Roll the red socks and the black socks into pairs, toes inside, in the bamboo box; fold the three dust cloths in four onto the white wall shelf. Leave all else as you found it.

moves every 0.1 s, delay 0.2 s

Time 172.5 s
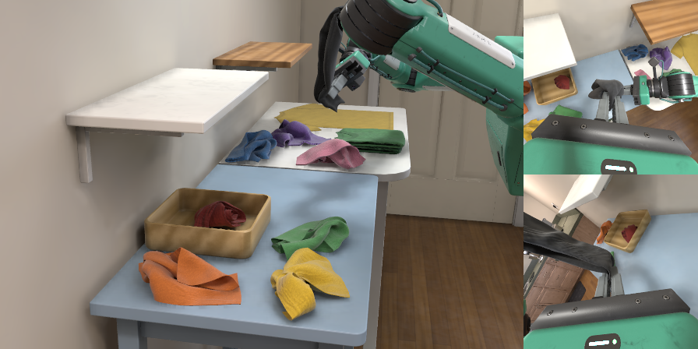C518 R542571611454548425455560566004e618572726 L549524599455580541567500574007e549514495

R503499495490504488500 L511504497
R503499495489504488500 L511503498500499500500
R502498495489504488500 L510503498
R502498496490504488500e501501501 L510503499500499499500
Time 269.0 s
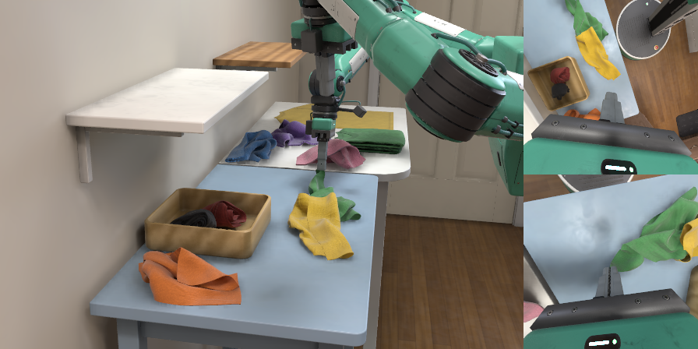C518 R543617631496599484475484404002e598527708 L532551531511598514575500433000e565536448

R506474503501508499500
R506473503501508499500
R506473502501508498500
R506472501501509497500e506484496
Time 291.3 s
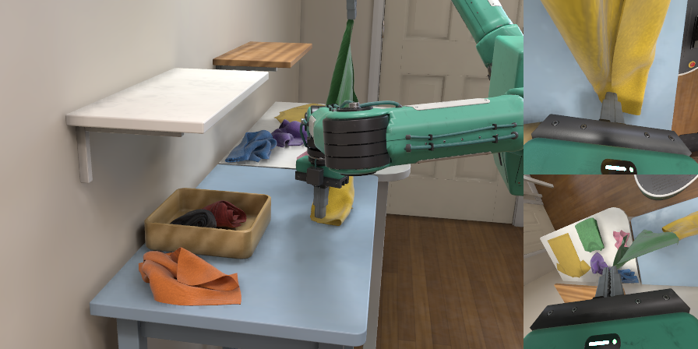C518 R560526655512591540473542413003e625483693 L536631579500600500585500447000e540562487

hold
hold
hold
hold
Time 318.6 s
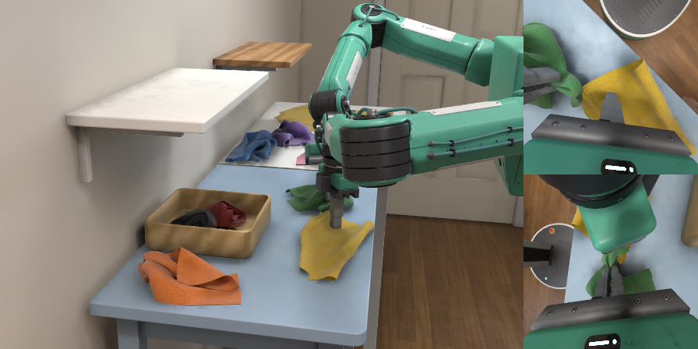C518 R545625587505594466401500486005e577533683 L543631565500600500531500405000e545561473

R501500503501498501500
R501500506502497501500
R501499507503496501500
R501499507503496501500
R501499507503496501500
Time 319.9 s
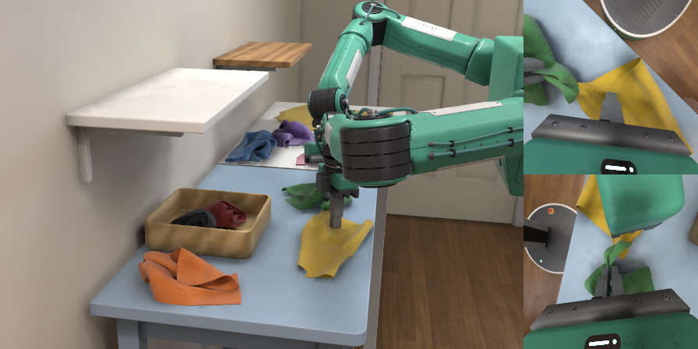C518 R545626594507597476404499471005e577531683 L543631565500600501531501405000e545562473

R501499508503496501500
R501500505
R501500502501499500495
hold
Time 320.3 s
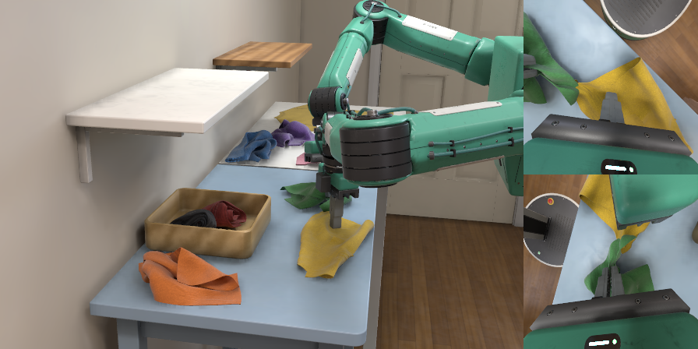C518 R545626597507598480406499466003e578530684 L543631565500600501531501405000e545562473

hold
R500499500
hold
hold
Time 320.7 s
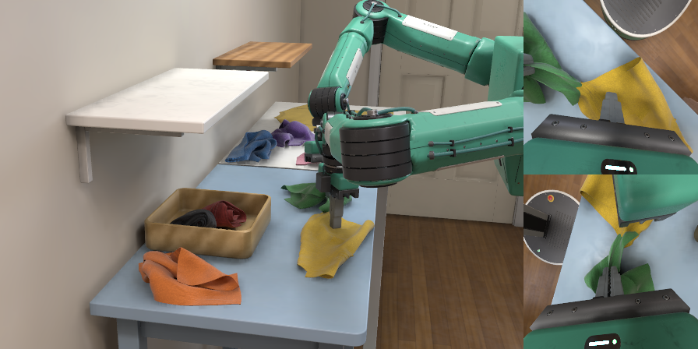C518 R545626597507598480406500466002e578530683 L543631565500600501531501405000e545561473

hold
R500497500497500499500 L501494499500493500500
R500495499493501498500 L501485499500486500500
R499494499491501497500 L501483501500483500500
R499493499491501497500 L501488502501481499500
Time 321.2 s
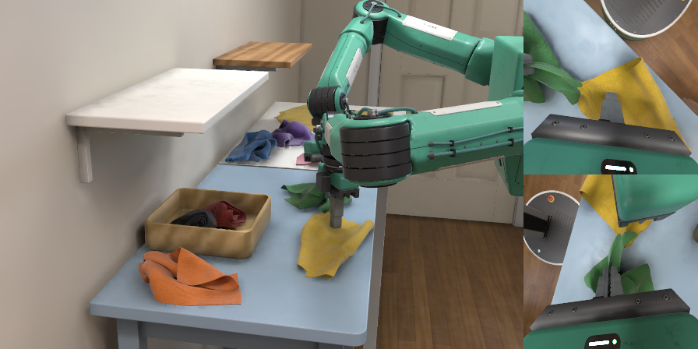C518 R545625597508597476406500466002e579532686 L543628565500600501541501409000e546561473

R499493499491501497500 L501492503502480499500
R499493499490501497500 L500494503502481499500e500497500
R499494499490501497500 L500494505502481499500
R499494499491501497500 L499495506502481499500
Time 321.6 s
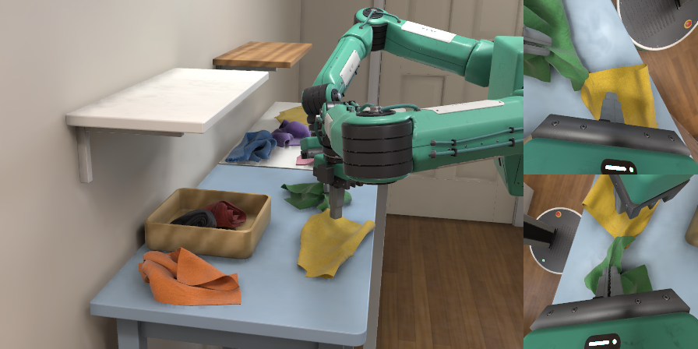C518 R544622596513592463405500468002e581538692 L543625566501600503564502424000e546559472

R499494499491501497500 L499495507501480499500
R499493499492501498500 L499496507501481499500
R500496500495501499500 L500497508502481498500
R501498499498500500500 L500497508502481498500
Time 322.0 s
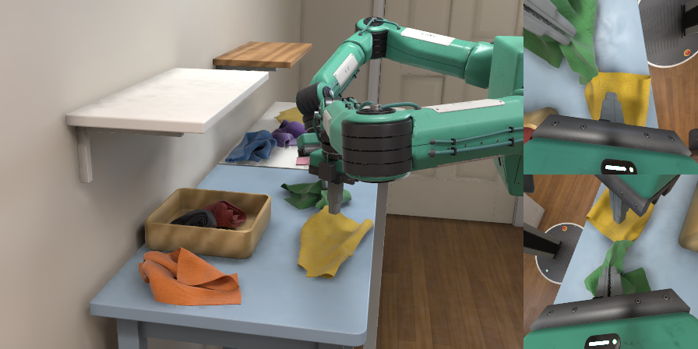C518 R543620596516586452405500469002e583544697 L543623568501600505582502442000e545559473

R501499499 L500497508502480499500
L500498508502481499500e498499504
L500499508502481499500
L500499508502482499500
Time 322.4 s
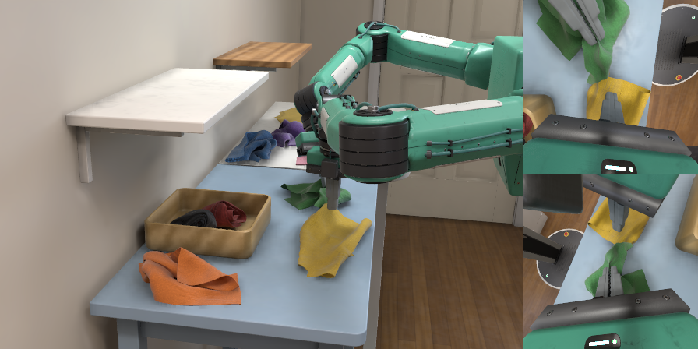C518 R543619595516585449405499469002e584545698 L542622572502600509596501471000e545560475

L501500508501488500500
L502501509
L503502509
L504503509
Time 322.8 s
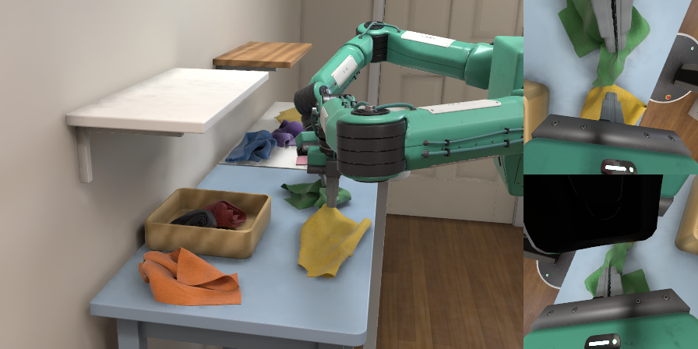C518 R543619595516585449405499469002e584545698 L542622575500599511599501489000e544560477

L503502506
hold
hold
hold
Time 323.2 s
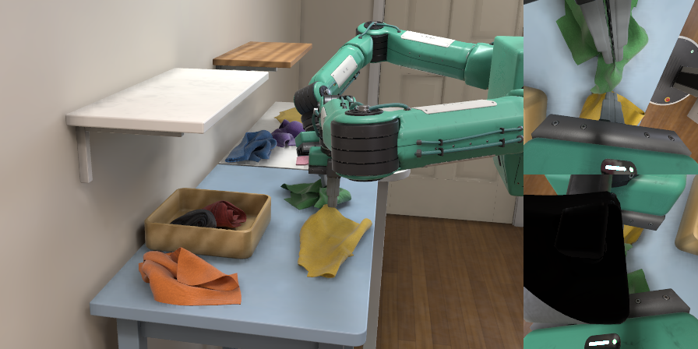C518 R543619596516585449405499469002e584545698 L543623578501599511599501488000e543561480

R501499500497499499500 L501502503498500500500
R501499501494498498500 L500504505495500500500
R501500502493498498500 L500506506494500501500
R501499501494498498500 L500506504495500501500
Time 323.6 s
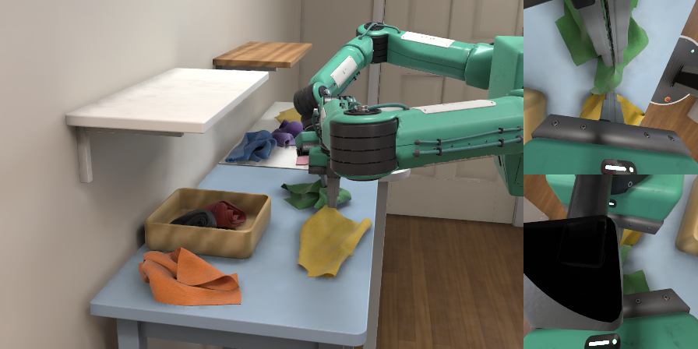C518 R543619596519582445405500467002e584548699 L542625579501600506599500488000e542561483

R501499499496499499500 L501506501496500501500
L501506500
L501507500500500500500
L501507500
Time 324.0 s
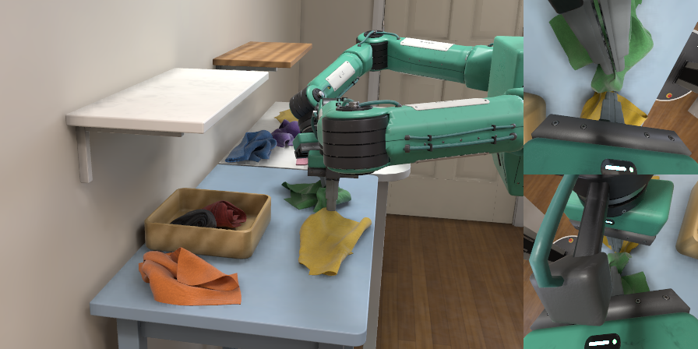C518 R543620596521579442406499466002e585551701 L543627580499600502599501488000e540561487

L501508499
L501508499
hold
hold
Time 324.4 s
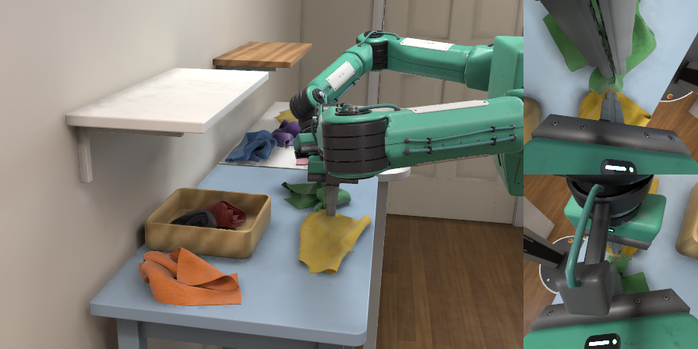C518 R543620596520579442406499466002e585551701 L543631580500600502599501488000e540563487

hold
R501502505499499499500
R501506511
R501508514498500499500
R502507512498500500500 L501500500
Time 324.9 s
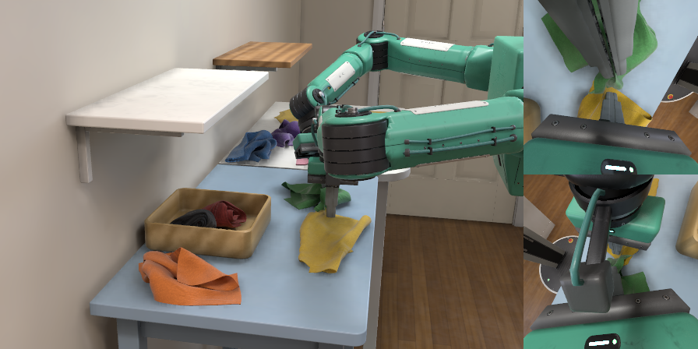C518 R543621597521578441406500465002e586553702 L543630580500600502599501488000e540564487

R502504507498500500500 L501493500501500500500
R501500503 L501485501
L501484502502500500500
L500488504502500500500
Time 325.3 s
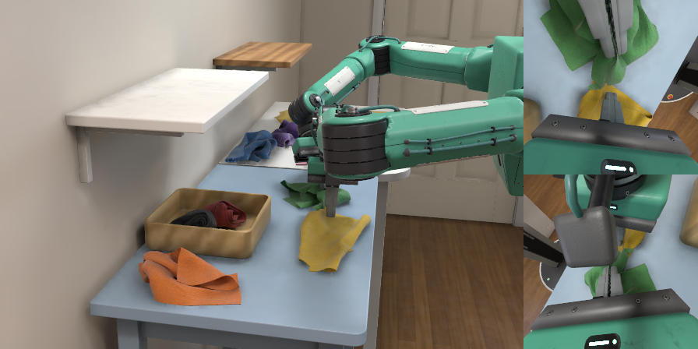C518 R543623601522576439406499466002e588556705 L543628580500600503599501488000e540563486

L499493508
L499497512e496496511
Re498498498 L500500512
L500500511e497500512
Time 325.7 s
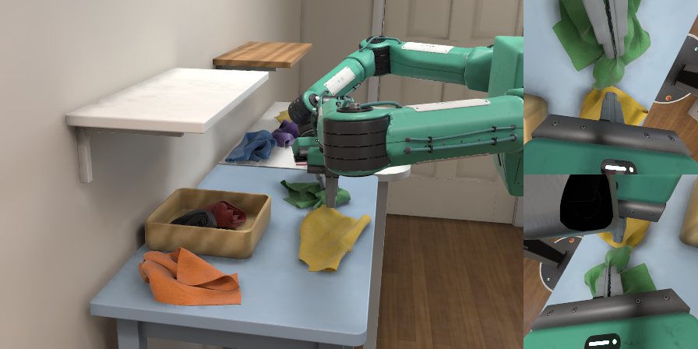C518 R543623601522576439406499466002e588556705 L542625583500600505599501488000e540561489

L500502507501500500500
L501509502
L500512500
L501515499
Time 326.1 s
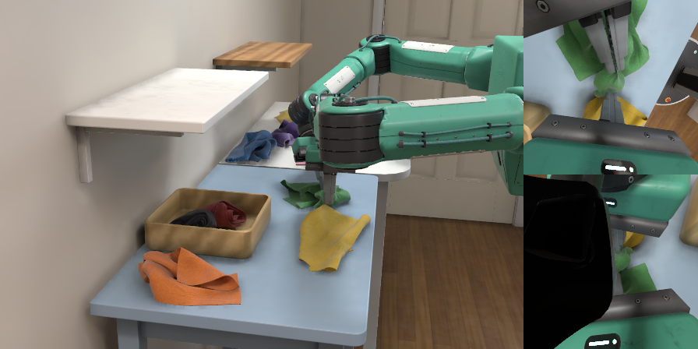C518 R544623601522576439406499466002e588555704 L542626587500600505599500488000e539562492

L501511499
hold
L501504499
hold
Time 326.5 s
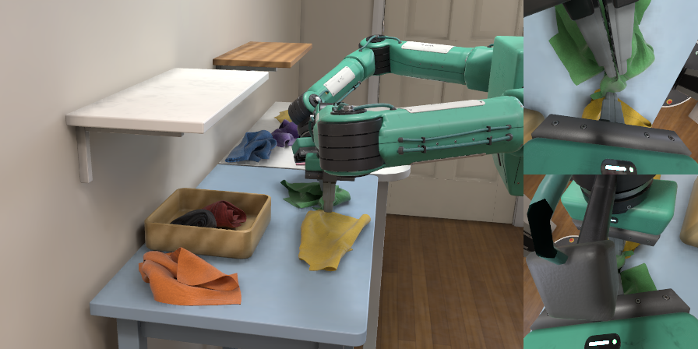C518 R544623601522577439406499466002e588555704 L542630587500600506599501488000e539564492

hold
R501497501 L501506499
R501496502 L501508499
R501496504 L501509498
R501495505 L500510498
R501494506
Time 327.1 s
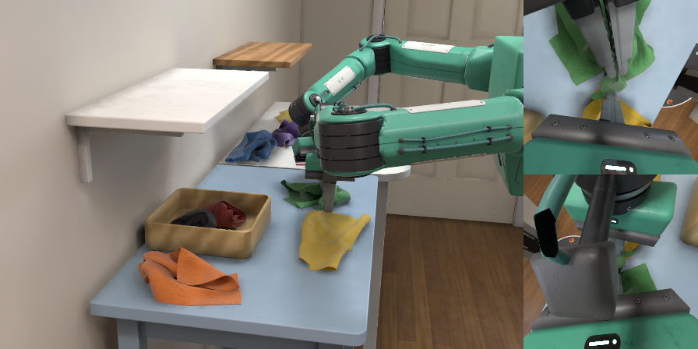C518 R544623601522577439406499466002e588555705 L542630587500600507599501488000e539564492

R501493506 L501510498
R501493507
R502493507
R502494507
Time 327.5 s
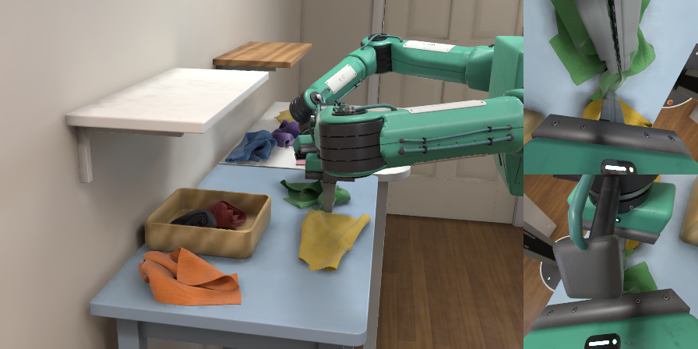C518 R544622603521577439406499466002e589554706 L542630587500600507599501488000e539564492

R501493507
R501492507
R502492507 L500510496
R502492508 L500509495
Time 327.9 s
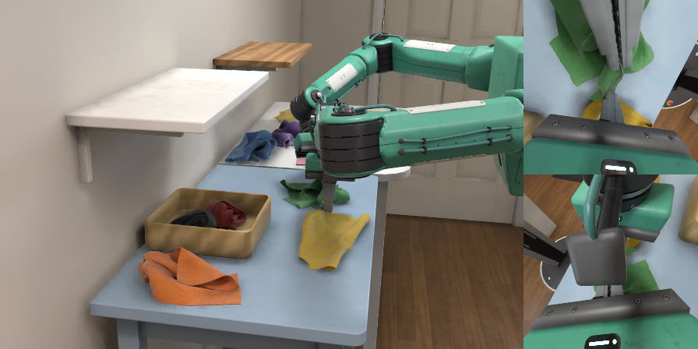C518 R544621604521577439406499466002e590553707 L542630588500600508599501488000e539564492

R502492508 L501508496
R502493508
R502492508 L500507496
R502492508 L500506495
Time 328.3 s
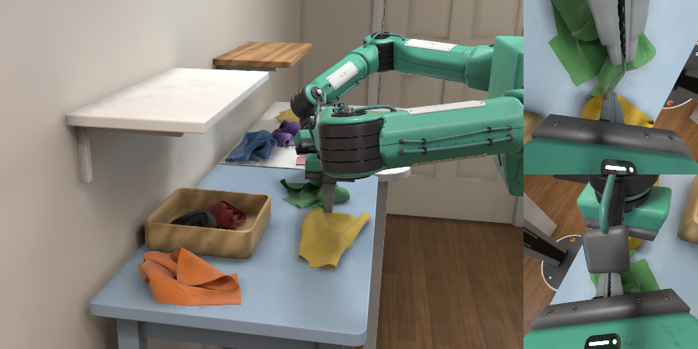C518 R545619606521577439406499466002e592553708 L542630588500600508599501488000e539564492

R502492508
R502494507 L500504497
R502494506 L500503497
R502494506 L500503497
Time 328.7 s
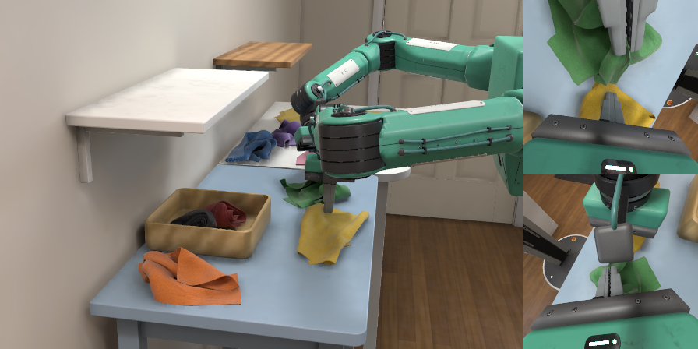C518 R545617609521577439406499466002e594552710 L542631587500600507599501488000e539565492

R501493506 L501503497
R501494505 L501503497
hold
hold
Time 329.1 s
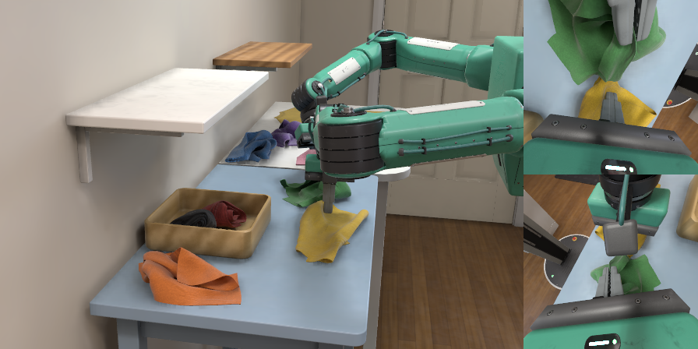C518 R546616610521576439406499466002e595551711 L542631587500600507599501488000e539564491

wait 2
R501497503 L500504498
R502495505 L500505498
R502494507 L500507498
R502493507499497502500 L500508498
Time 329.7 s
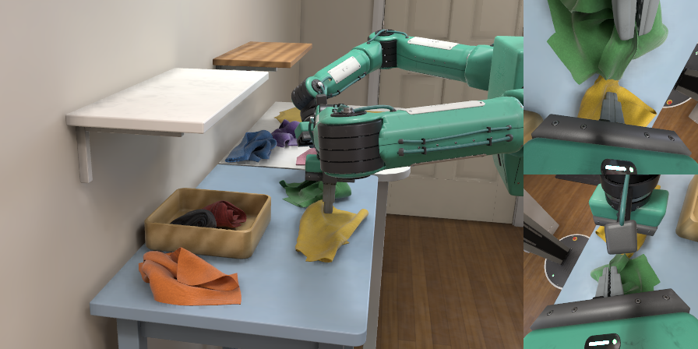C518 R546615611521577439406499466002e595551712 L542631587500600507599501488000e539565492

R501494506496483513500
R501495505491467525500
R500495504489460532500
R500496504488458534500
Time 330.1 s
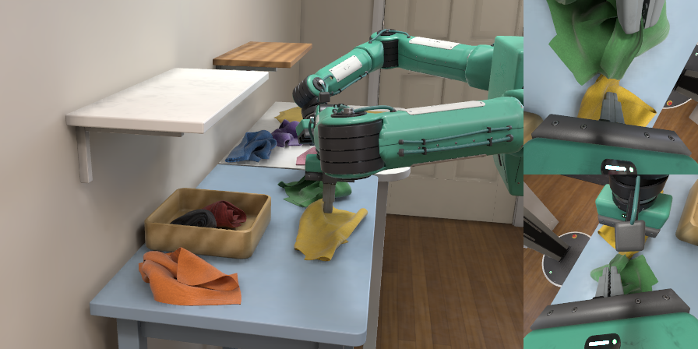C518 R546615612522577440418480446002e596554713 L542631588500600508599501488000e539565492

R501496504489457534500e503517502 L500508495
R501496504489457534500e502515501
R501496503489458534500e502514501
R501498503489458533500e501516500 L500508496
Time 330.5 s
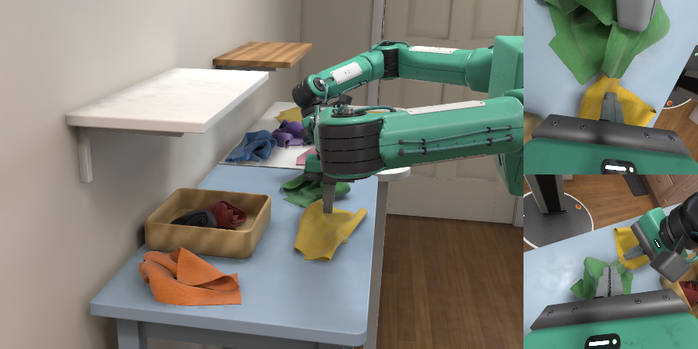C518 R546614612521577439482442420002e598561714 L542631588500600508599501488000e539564492

R500497503489458533500
R500497502489458534500
R500497502488457534500
R500498503489457534500
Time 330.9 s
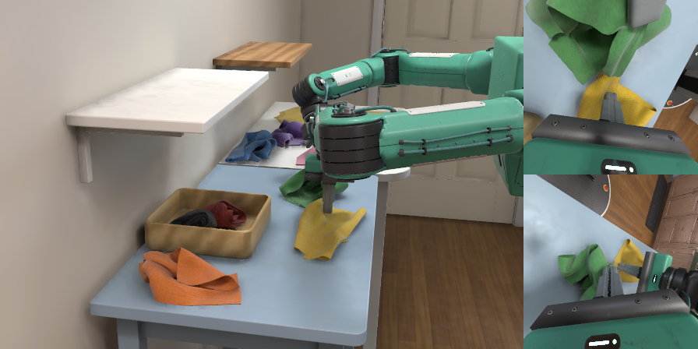C518 R546614613521577439556439443002e598568714 L542631588500600507599501488000e539565492

R500498503489458534500e502513499
R500497502488458534500
R501497502489458534500
R501498502489458534500
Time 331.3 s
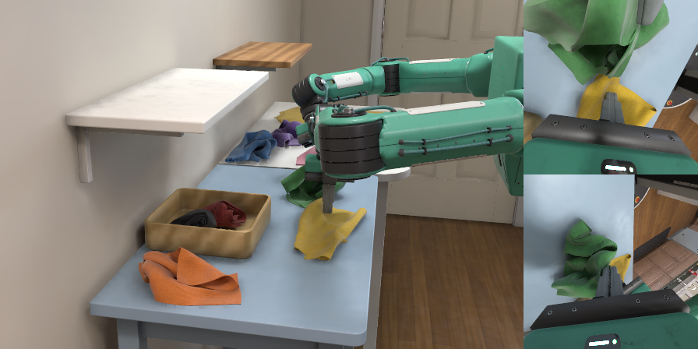C518 R546614613522576439596473501002e599575713 L542631588500600507599501488000e539565492

R500498502489457534500e500509498
R500497502489460532500
R500497502493475520500
R501498502498490508500
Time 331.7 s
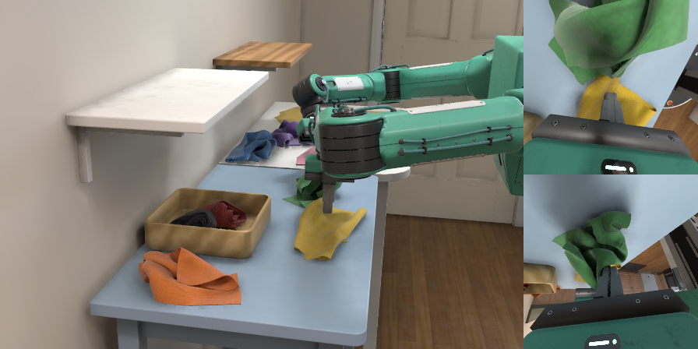C518 R546614613521576439580522556002e600579712 L542631588500600507599501488000e539565492

R500497502
R500497502500499500500
hold
hold
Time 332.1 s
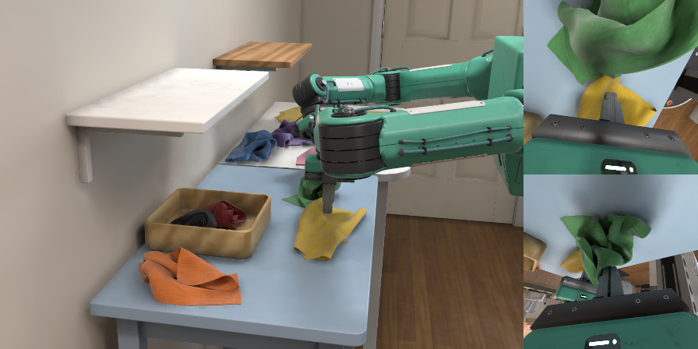C518 R546614613521576439573529562002e600580712 L542631588500600507599501488000e539565492

hold
hold
hold
hold
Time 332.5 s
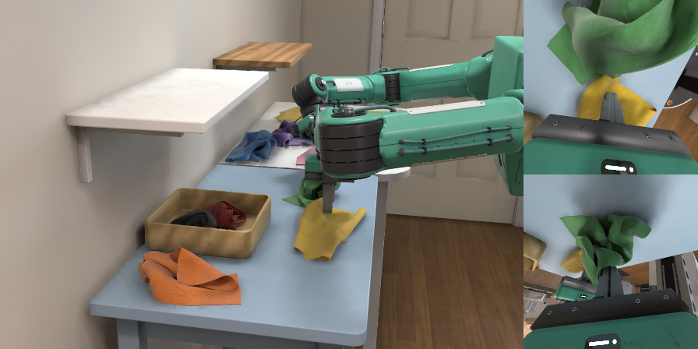C518 R546614613521576439573529562002e600580712 L542631588500600507599501488000e539565492

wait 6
L500510495
R501496503 L500512495
R501495504 L500514494
R501495505 L500515493
R501494507
R502492508 L499516493
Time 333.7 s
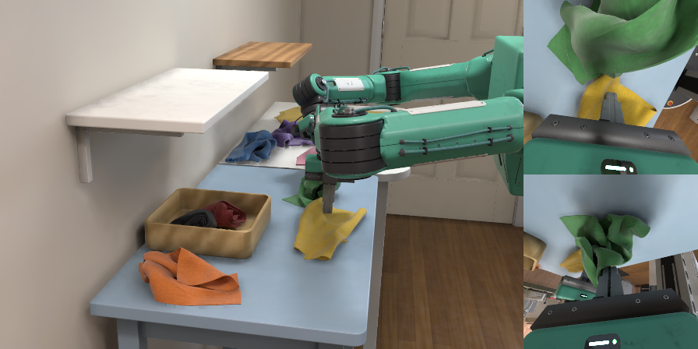C518 R547614613521576439573529562002e600580713 L542631588500600508599501488000e539565491

R502491509
R502491510 L499516492
R502491511
R502490512
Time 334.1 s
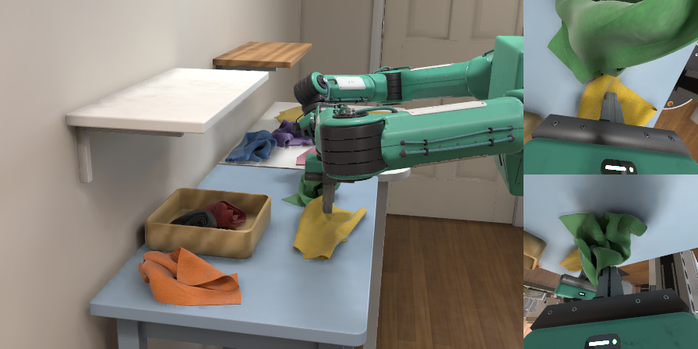C518 R547613614521576439573530562002e601580714 L541631587500600509599501488000e539565491

R502489512
R501489512 L499516491
hold
R500492509
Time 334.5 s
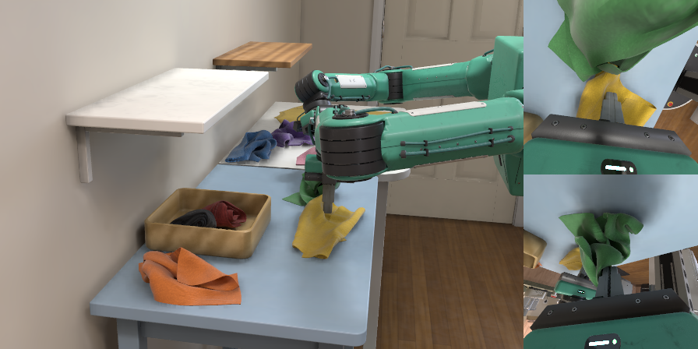C518 R548611616521576438573530562003e603579715 L541631588500600509599501487000e539565491

hold
hold
hold
hold
